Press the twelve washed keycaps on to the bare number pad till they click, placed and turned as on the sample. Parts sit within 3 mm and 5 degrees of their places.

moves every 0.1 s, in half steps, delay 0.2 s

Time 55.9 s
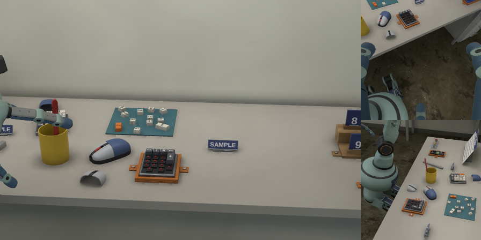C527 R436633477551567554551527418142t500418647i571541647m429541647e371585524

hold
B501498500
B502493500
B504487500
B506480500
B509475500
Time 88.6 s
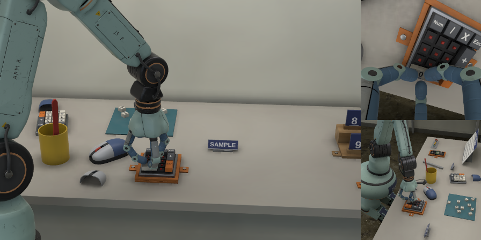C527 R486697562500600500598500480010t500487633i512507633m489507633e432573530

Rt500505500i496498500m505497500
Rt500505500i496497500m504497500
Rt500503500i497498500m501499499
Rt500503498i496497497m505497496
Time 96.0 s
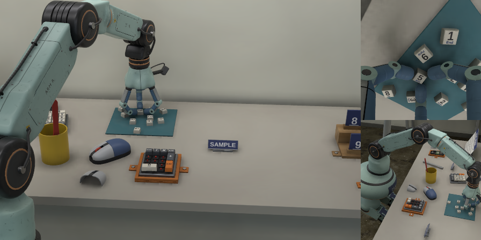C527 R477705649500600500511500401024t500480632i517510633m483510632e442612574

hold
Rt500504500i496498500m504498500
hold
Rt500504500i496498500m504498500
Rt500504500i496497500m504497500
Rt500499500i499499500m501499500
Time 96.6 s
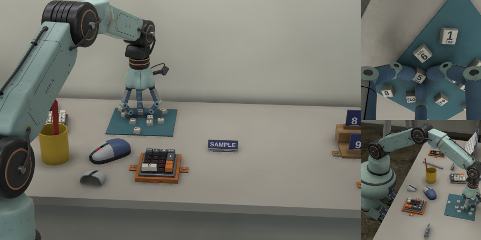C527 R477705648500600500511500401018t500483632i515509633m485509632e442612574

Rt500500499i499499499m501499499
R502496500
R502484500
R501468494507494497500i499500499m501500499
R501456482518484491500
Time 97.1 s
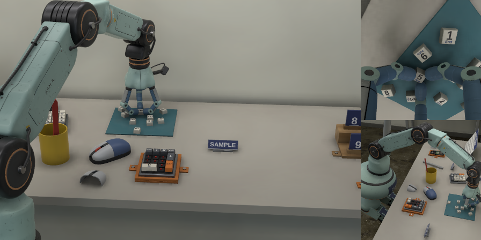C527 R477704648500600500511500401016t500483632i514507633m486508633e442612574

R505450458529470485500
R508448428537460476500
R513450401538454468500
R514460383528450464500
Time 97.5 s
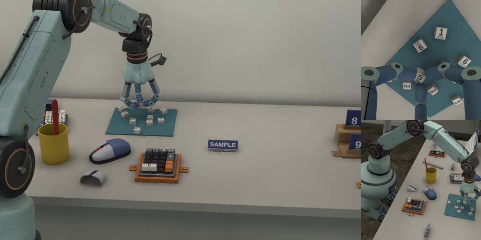C527 R478696645505599512523511403016t500483632i514508633m486508632e439598565

R517476375514448464500
R522486370498446465500
R522494368485446469500
R520504371476448474500
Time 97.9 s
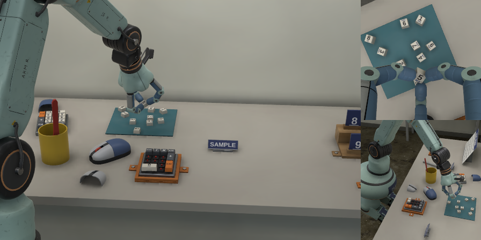C527 R481686622520590538560520422016t500483632i514508633m486508632e429577541

R520512371469446481500
R523522374461446491500
R521530386455448505500
R519536410453454516500
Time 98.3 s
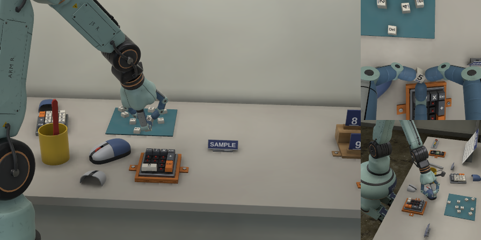C527 R486686594524591534587495451016t500483632i514508633m486508632e424570528

R515536438456464523500
R510534463466476523500
R507526485477486516500
R503512494488494508500m501499499
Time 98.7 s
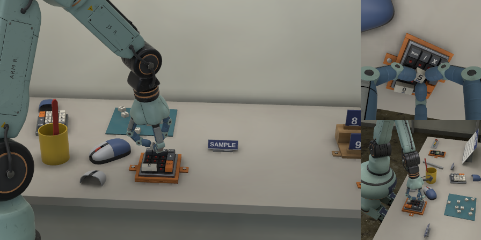C527 R489693573508599510599493485016t500483632i514508633m486508632e430572530

hold
hold
hold
R500508502
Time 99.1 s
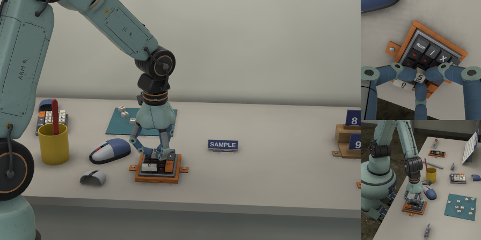C527 R490696571500600500600500492016t500483632i514508633m486508632e436575534

R498516500
R500516500
R500512500
hold
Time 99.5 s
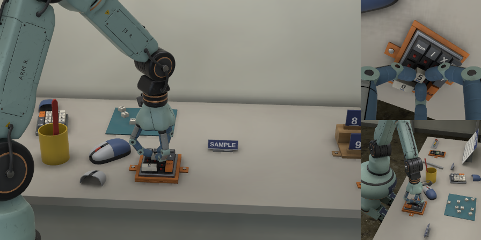C527 R490698571500600500600500491016t500483632i514508633m486508632e436576535

hold
hold
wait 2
Rt500500501
Rt500500499i499500500m501500500
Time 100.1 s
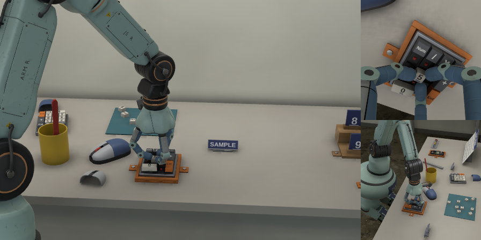C527 R490699571500600500600500491016t500483632i514508632m486508632e437576535

Rt500498500i502501500m498501500
Rt500497500i503502500m497502500
Rt500497500
hold
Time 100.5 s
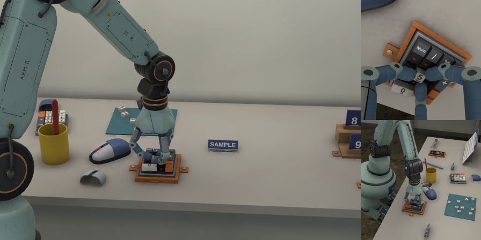C527 R490699571500600500600500491018t500482632i514508633m486508632e437576535

Ri501501500
hold
R500496500
R500488500
R500486500
hold
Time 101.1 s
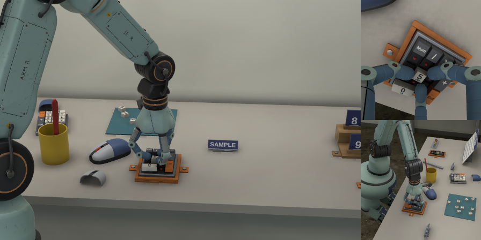C527 R490699571500600500600500491023t500480632i517510633m483510632e437576535

R500498500
hold
hold
Rt500505500i496497500m504498500
hold
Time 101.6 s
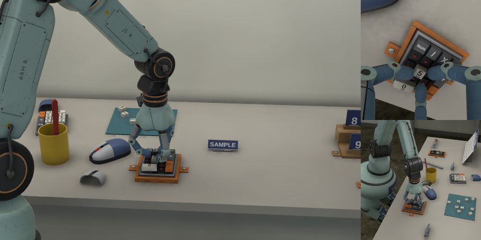C527 R490697571500600500600500491023t500480632i517510633m483510632e436575534

Ri496497500
Rt500504501i496498500m504498500
Ri496498500m504498500
Rt500504500i496498500m504498500
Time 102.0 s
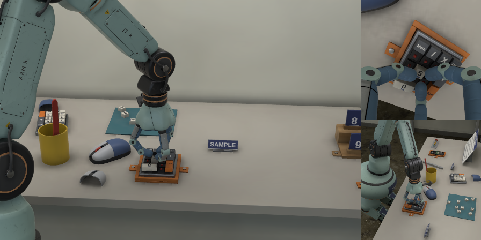C527 R490697571500600500600500491014t500485632i513507633m487508632e436575534

Rt500505500i496497500m504498500
Rt500505500i496497500m504497500
Rt500505500i495497500m504497500
Rt500505500i495498500m504497500
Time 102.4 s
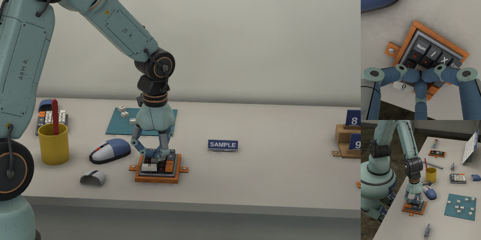C527 R490697571500600500600500491004t500490633i509505633m491505632e436576534

Rt500502498i497499497m503499498
R498502502t500503497i496498496m504498497
R496506501t500504497i495497496
R498512502
R500514500m504497498
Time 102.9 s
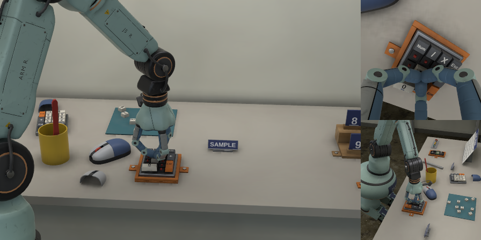C527 R490697571500600500600500491000t500492633i507504633m493504633e436576534

R500518500t500510493i487492489m513492490
R500522500t500517487i478487479m521487480
R500522500t500521483i474485472m525484473
R498522498t500519485i475485474m524485475
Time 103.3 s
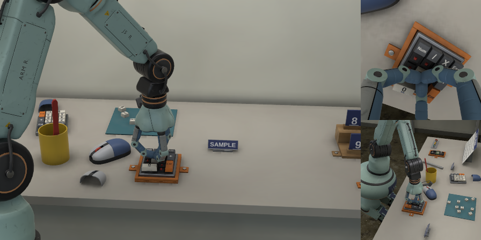C527 R489698571501600500600499492000t500493632i506504632m494505632e437576535

hold
R498510498
R498490498
R498480498
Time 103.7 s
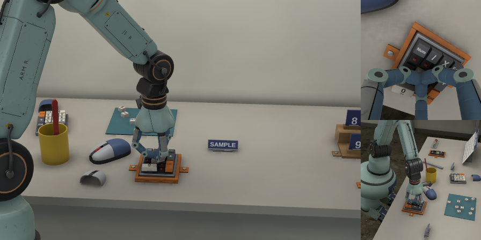C527 R489699571501600501600499492000t500495631i506503631m495504631e437576535

R500484500
Rt500519483m524486473
hold
hold
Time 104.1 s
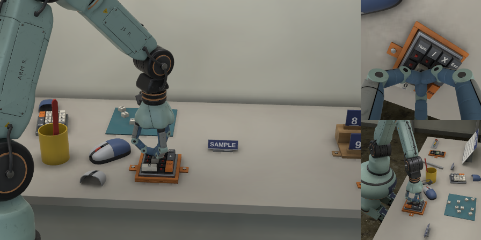C527 R489696571500600500600500491000t500494632i505503632m495503632e435575534

R496490510505496495500t500516485i478487476m521487477
R490482525514492486500t500505493i490494488m509494489
R480478549524484480500t500491500i506504498m494503498
R474478573531478475500t500485502i512508501m487508501
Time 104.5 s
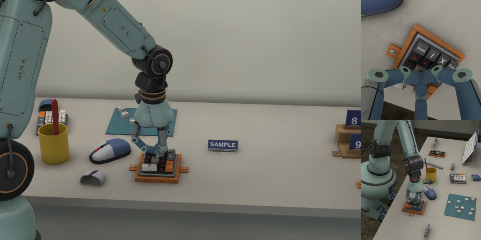C527 R489695573503600503600497494000t500494632i505503632m495503632e434575533

R468480596533472471500
R463482609531470473500t500492502
R462484619524468480500
R461488621514466486500m499500500
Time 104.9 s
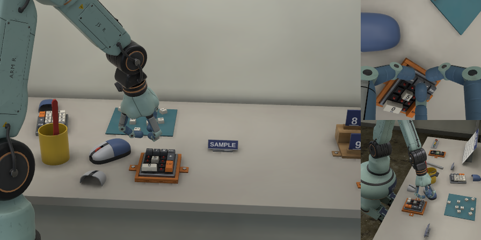C527 R483690591519595526597478508021t500481633i515509632m484510632e426571529

R461494625508466491500
R461498625503468492500
R463504626497468495500
R463512624490468498500
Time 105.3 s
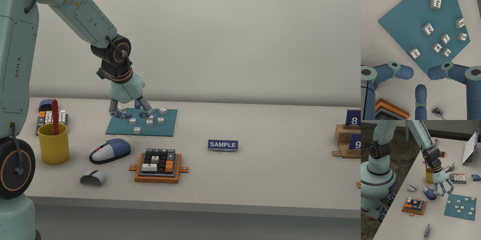C527 R475688617520590539590467529025t500479633i517510633m482510632e426574535

R463522624477468504500
R466532618464468508500
R476542593458472511500
R485546566458478511500
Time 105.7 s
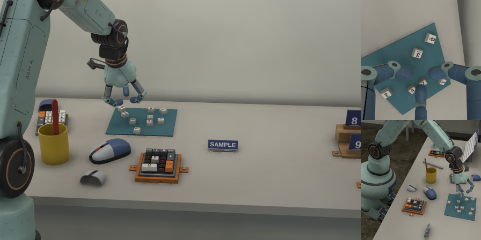C527 R467691644511594531580473553025t500479633i517510633m482510632e430584552

R491538539466486510500
R497524518476492508500
R499510504489496504500
R500504500
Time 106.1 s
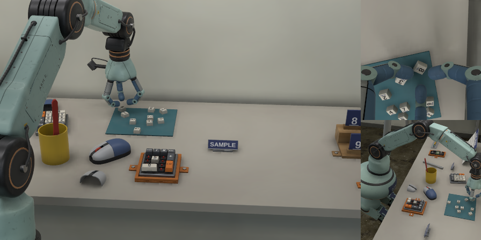C527 R463700655501600503573497568025t500479633i517510633m482510632e435608574

R500500500500500500500
hold
hold
R500508502
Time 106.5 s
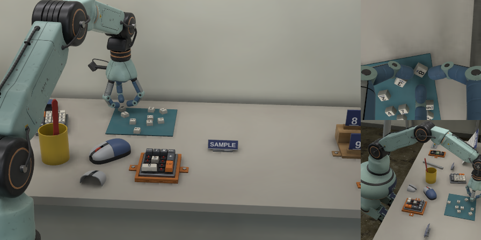C527 R463701655500600500572500569025t500479633i517510633m482510632e436612576

R498518502
R498518502
R500512500
hold
